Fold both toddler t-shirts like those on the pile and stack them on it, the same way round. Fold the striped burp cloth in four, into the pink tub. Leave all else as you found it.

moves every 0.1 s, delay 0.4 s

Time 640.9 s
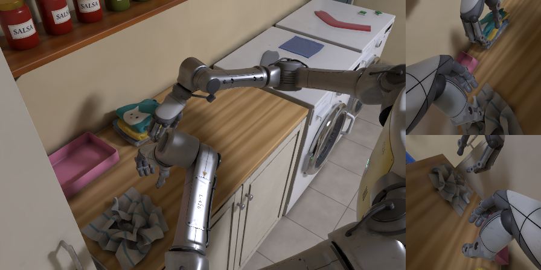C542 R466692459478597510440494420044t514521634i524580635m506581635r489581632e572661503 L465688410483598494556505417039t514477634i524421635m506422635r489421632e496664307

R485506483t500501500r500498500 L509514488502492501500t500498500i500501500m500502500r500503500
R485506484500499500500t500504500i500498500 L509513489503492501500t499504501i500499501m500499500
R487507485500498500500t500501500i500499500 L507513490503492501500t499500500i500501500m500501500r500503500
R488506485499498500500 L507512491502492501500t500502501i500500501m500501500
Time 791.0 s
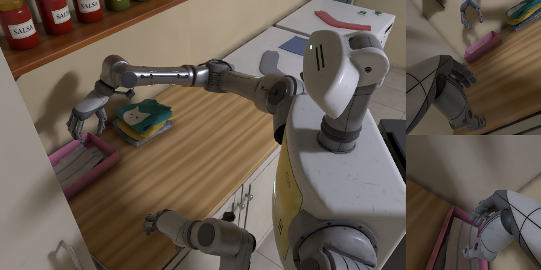C542 R408688458485599492427484434049t513518634i525584636m507584636r489584631e513662503 L474708377474595517580531448069t512491634i525407635m507407635r488406631e508713280

R523498498500504499500t500499500i500501500m500501500r500501500 Lt500501500i500499500m500499500r500499500
R522498498500503499500t499496500i500504500m500504500r500504500 Lt499504500i500496500m500496500r500496500
R522498498499503499500t500499500i500501500m500501500r500501500 Lt500501500i500499500m500499500r500499500
R523498498499504499500t499496500i500504500m500504500r500504500 Lt499504500i500496500m500496500r500496500
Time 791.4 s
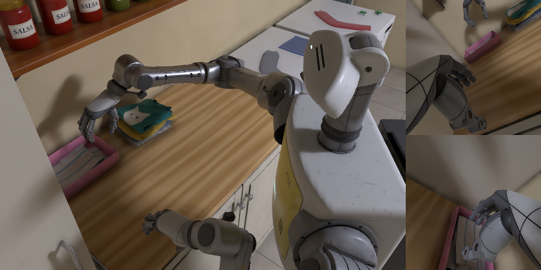C542 R417687457485599492424483437055t513515634i525587636m507587636r489587631e522661508 L474708377474595517580531448075t511494634i525403635m507403635r488403631e508713280

R523497497500504499500t500499500i500501500m500501500r500501500 Lt500502500i500499500m500499500r500499500
R522497497500503499500t499496500i500505500m500504500r500504500 Lt499504500i500496500m500496500r500496500
R522497498500503499500t500498500i500502500m500502500r500502500 Lt500501500i500498500m500498500r500498500
R522498498500504499500t499495500i500505500m500505500r500505500 Lt500503500i500497500m500496500r500496500
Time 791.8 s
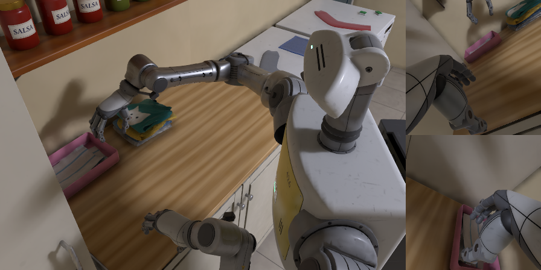C542 R427687457485599492420484442061t512512634i525589636m507590636r488590631e530660511 L474708377474595517580531448081t511498634i525400635m507400635r488400631e508713280

R522498498500504500500t500498500i500502500m500502500r500502500 Lm500498500r500498500
R523498498500503500500t499495500i500504500m500505500r500505500 Lt499503500i500497500m500497500r500497500
R523497498500503499500t500497500m500502500r500502500
R522498497500503499500t499495500i500505500m500505500r500505500 Lt500503500i500497500m500497500r500497500
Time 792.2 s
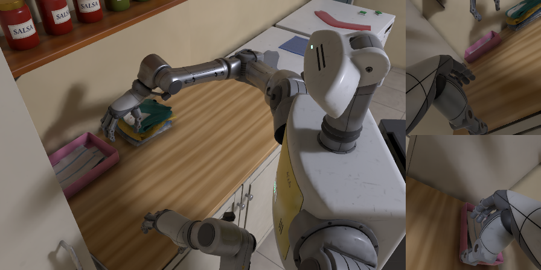C542 R436686457486599493417485446068t512509634i525593636m507593636r488594631e539658514 L474708377474595517580531448088t510501634i525397636m507397635r488396631e508713280

R522498498500504499500i500503500r500503500
R522498498500504499500t499495500i500505500m500506500r500506500 Lt500502500i500498500m499497500r501497500
R522498498500503499500i500503500m500503500r500503500
R523498498500503499500t499495500i500505500m500505500r500505500 Lt500502500i500498500m500497500r500497500
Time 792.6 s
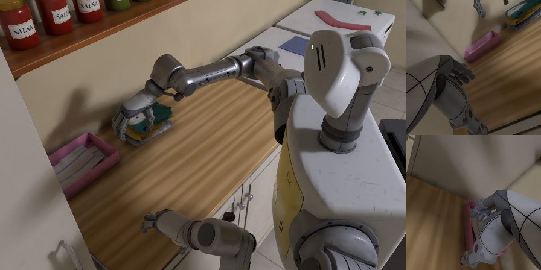C542 R445685456486599494414485451077t511504634i525598636m507598636r488598631e547656516 L474708377474595517580531448095t510504634i525393635m507393635r488393632e508713280

R522497499500504500500e519494501 Lm500499500r500499500
R518497500500504500500t499495500i500506500m500506500r500506500e518455508 Lt500503500i500498500m500497500r500497500
R513497503500505500500t499494499i500505500m500507500r500507500e513406510 Lm500498500r500498500
R512497502i500505499m500506499e499375499
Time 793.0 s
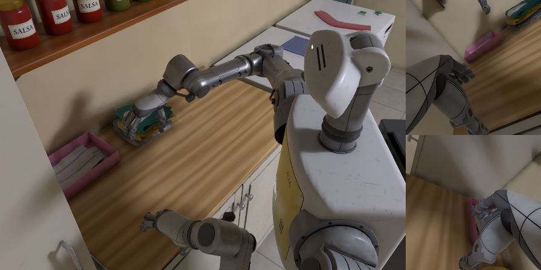C542 R455685456487599494411485456088t510499634i525603636m507603636r488604631e556654517 L474708377474595517580531448100t509507634i525390635m506390635r489390632e508713280

R512500494500499499500e490400491
R508501492e490455492
hold
R501499501499500500500
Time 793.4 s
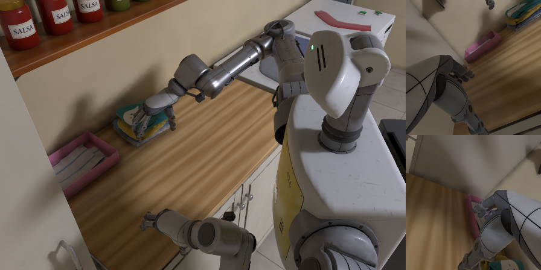C542 R461684458486599495409485463103t509491634i525611635m507611636r488612632e564635519 L475708377474595517580531448104t509510633i525390636m506388636r489387632e508713280

hold
hold
hold
hold
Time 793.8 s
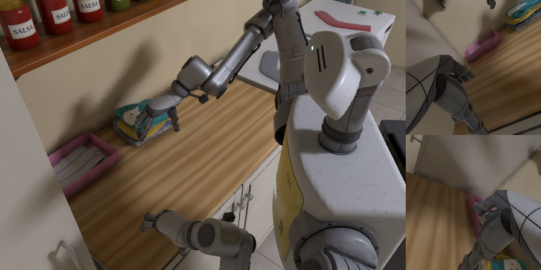C542 R464685456487599495409486461103t509490633i525612635m507613635r488613631e561609517 L474708377474595517580531448104t509510633i525390636m506387636r489387632e508713280

hold
L501500498
hold
L501499498
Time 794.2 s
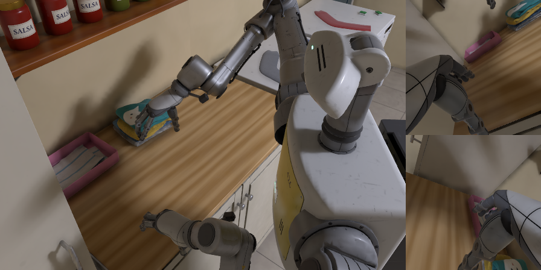C542 R464684456487599495409486461103t509490633i525612635m507613635r488613631e561609517 L474708377474595517580531448104t509510633i525390636m506387636r489387632e508713280

hold
hold
hold
hold
hold
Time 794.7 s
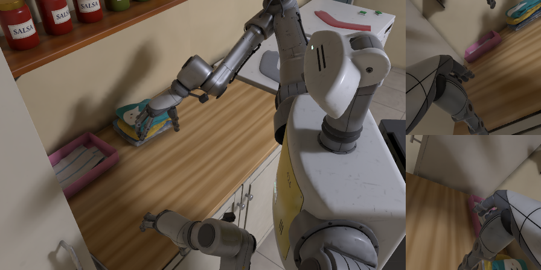C542 R464685456487599494409486461103t509490633i525612635m507613635r488613631e561609517 L474708376474595517580531448104t509510633i525390636m506387636r489387632e508713279

hold
hold
hold
hold
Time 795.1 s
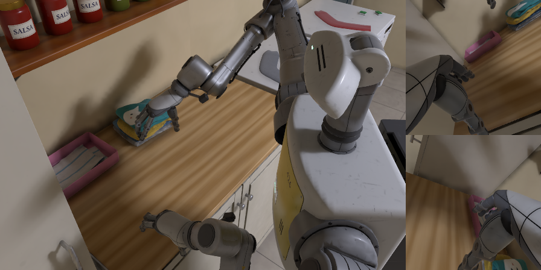C542 R464685456487599494409486461103t509490633i525612635m507613635r488613631e561609517 L474708376474595517580531448104t509510633i525390636m506387636r489387632e508713279

hold
hold
hold
hold
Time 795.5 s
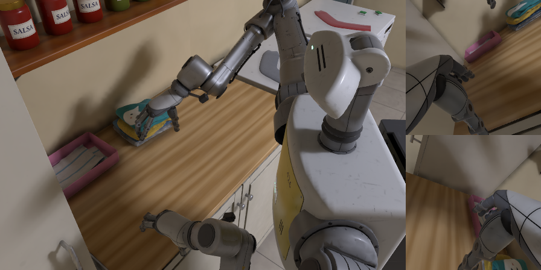C542 R464685456487599495409486461103t509490633i525612635m507613635r488613631e561609517 L474708376474595517580531448104t509510633i525390636m506387636r489387632e508713279

done
